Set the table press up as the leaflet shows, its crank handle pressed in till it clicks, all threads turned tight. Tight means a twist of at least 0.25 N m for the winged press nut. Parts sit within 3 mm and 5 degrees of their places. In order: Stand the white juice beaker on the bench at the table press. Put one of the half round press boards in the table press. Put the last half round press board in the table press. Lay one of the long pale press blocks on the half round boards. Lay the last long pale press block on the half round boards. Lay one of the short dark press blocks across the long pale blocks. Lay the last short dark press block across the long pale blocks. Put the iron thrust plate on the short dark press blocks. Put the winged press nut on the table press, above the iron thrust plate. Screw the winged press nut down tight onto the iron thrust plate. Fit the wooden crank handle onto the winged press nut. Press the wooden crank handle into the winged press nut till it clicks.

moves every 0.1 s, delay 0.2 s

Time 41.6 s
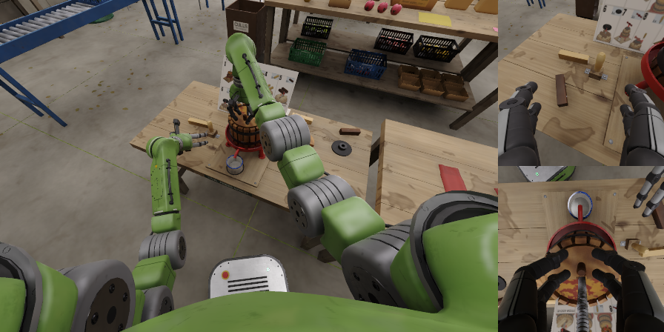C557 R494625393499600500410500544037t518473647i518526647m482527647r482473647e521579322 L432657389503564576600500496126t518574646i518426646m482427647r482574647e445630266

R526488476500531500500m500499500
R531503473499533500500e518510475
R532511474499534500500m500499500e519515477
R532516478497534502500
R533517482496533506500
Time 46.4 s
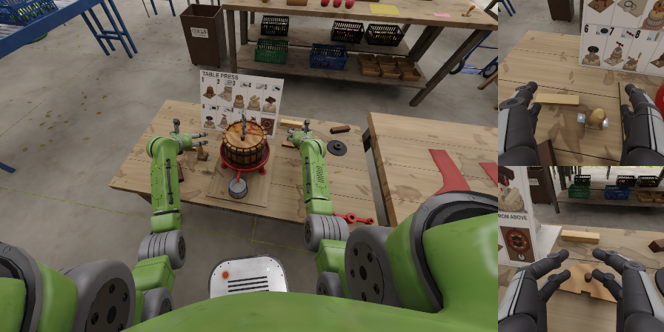C558 R561667406502553585600500497035t518475647i518525647m482525646r482475646e551625277 L432657388503565576600500496126t518574646i518426646m482427647r482574647e445629266

hold
hold
hold
hold
hold
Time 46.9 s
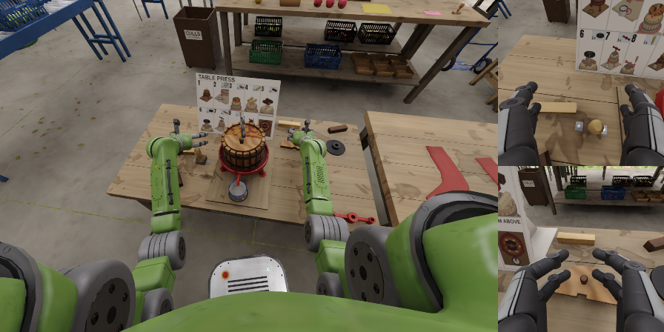C557 R560666407502553585600500497035t518475647i518525647m482525646r482475646e550625278 L431656389503564577600500496126t518574646i518426646m482427647r482574647e444630267

hold
hold
hold
hold
hold
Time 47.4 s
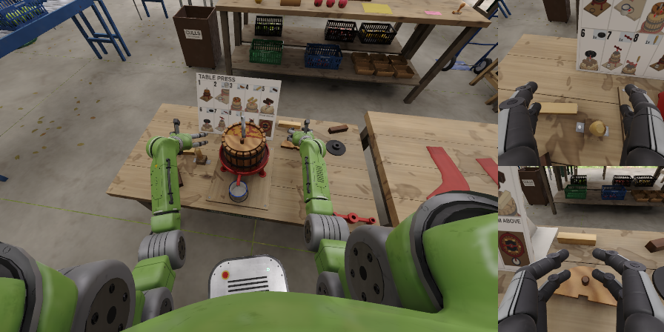C557 R560667407502553585600500497035t518475647i518525647m482525646r482475646e551625277 L431656389503564576600500496126t518574646i518426646m482427647r482574647e445630266

hold
hold
hold
R502498498t500503500i500497500m500498500r500503500
R504499497500501500500t500504499i500496499m500496499r500504499
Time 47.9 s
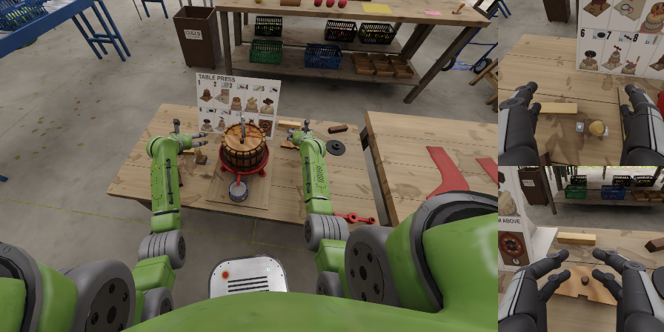C557 R560667407502553585600500497035t518475647i518525647m482525646r482475646e551625277 L431657389503564576600500496126t518574646i518426646m482427647r482574647e445630266

R505506499t500505498i500493498m500493498r500507498
R503515501500501500500t500501500i500499500m500499500r500501500
R501520502t500503499i500496499m500497499r500504499
R500521502t500499501i500502501m500502501r500498501
R500519501
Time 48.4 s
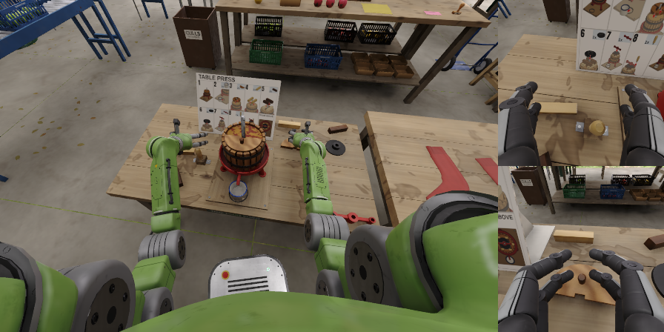C557 R562672408503553585600500496025t518479646i518520646m482521646r482480646e551626279 L431656389503564576600500496126t518574646i518426646m482427647r482574647e445630267

R500516501
R500511501
R500508500
hold
hold
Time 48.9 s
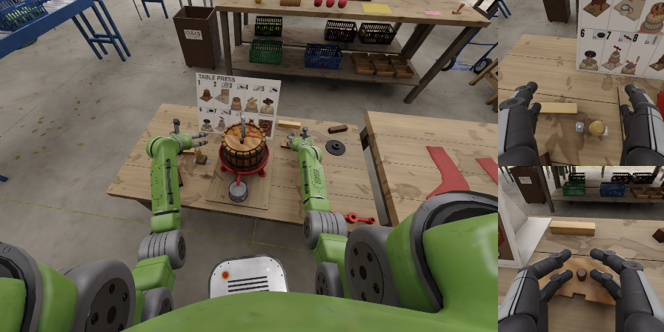C557 R562679409503553585600500496028t518478647i518522646m482522646r482478646e552627281 L431656389503564576600500496126t518574646i518426646m482427647r482574647e445630266

R500499499
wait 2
R500500499t500505500i500496500m500496500r500504500
R500500499500501500500
Rt500505500i500496500r500504500
R500501499t500505500i500496500m500496500r500504500
Rt500505500i500496500m500496500r500504500
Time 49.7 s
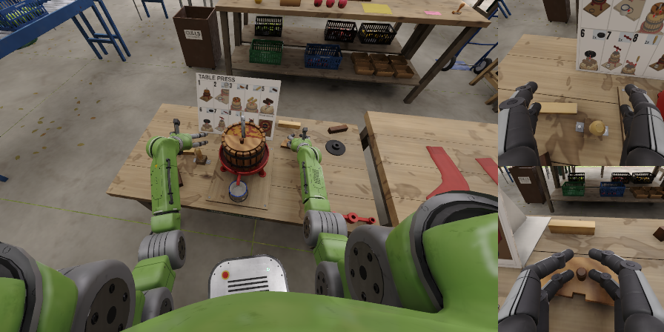C557 R562680409504553585600500495019t518483647i518518646m482518646r482481646e551627281 L431656389503564576600500496126t518574646i518426646m482427647r482574647e445630267

Rt500505500i500496500m500496500r500504500
Rt500505500i500496500m500496500r500505500
Rt500505500i500496500m500501500r500505500
Rt500505500i500496500m500501500r500505500
Rt500505500i500495500r500506500
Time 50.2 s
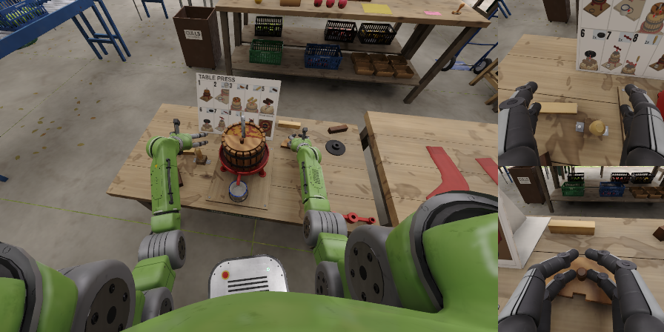C557 R562680409504553585600500495006t518491647i518513646m482515647r482485647e551627281 L431656389503564576600500496126t518574646i518426646m482427647r482574647e445630267

Ri500495500r500501499
R501501499i500495500r500500499
Ri500495500
Rt500504499i500496498m500495499r500506499 L498499500
R500499499t500504498i500495497m500495498r500507498 L489499502
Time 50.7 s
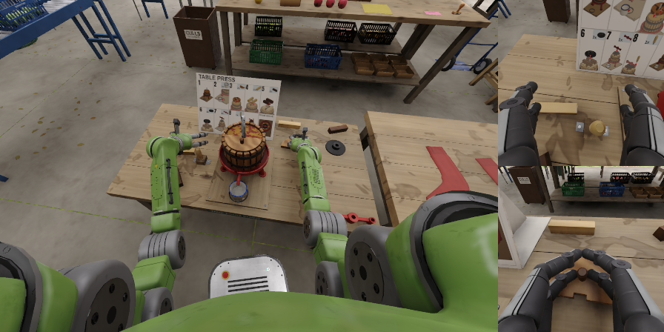C557 R562680409504553585600500495000t518495647i518508647m482517646r482486646e552627281 L431656389503564576600500496126t518574646i518426646m482427647r482574647e445630267

R500497499t500505498m500495498r500508498 L476501505
R500491499 L463509509
R499483499m500495499 L457519510
R494473499 L466526507
R487465499 L481527503
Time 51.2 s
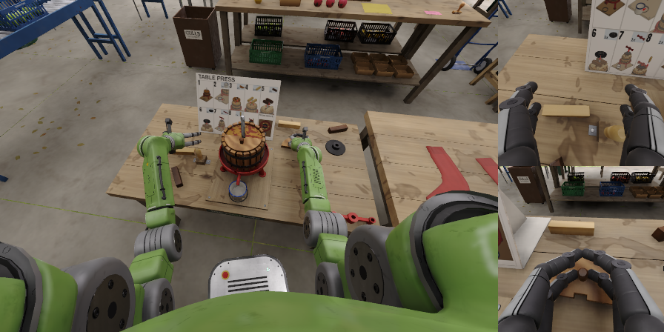C557 R562677408504553584600500495000t518496647i518508647m482516646r482489647e551627280 L418660392503565576600500496126t518574646i518426646m482427647r482574647e440628271

R477459499501499500500t500503498i500495498m500494498 L494520500
R470457498 L499512499
R465458497500499500500 L500505498
R462459498500499500500
R461459498t500503499i500496498
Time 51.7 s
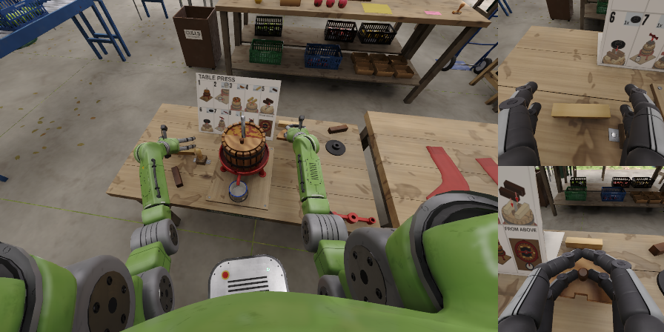C557 R550658408503553585600500496000t518496646i518508647m482517647r482489647e548622277 L413670394503564576600500496126t518574646i518426646m482427647r482574647e438629273

R461459498500499500500
R462459498500498500500
R462459498
R462459496t500502498
R462459494500499500500
